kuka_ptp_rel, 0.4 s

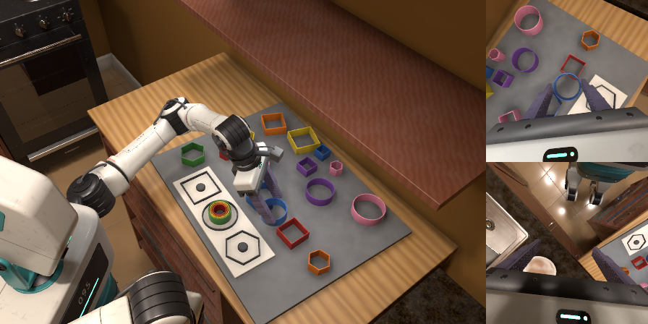R joints 159 9 -139 59 -21 109 -149, 418 -139 1173, 0 0 -100, 0 100 0, 128. L joints 105 64 -71 106 -89 102 38, 485 333 993, 39 -1 -92, -5 -100 -1, 70. Torso joints 211. Base. Camera 553 -322 1911, -14 64 -75, 98 21 0

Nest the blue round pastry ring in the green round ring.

R: PTP_REL {A1 -0.01, A2 0.02, A3 0.00, A4 0.06, A5 -0.01, A6 -0.05, A7 0.01}
L: PTP_REL {A1 2.87, A2 10.59, A3 4.17, A4 16.97, A5 9.25, A6 3.40, A7 8.11}
L: GRIP(66.4)
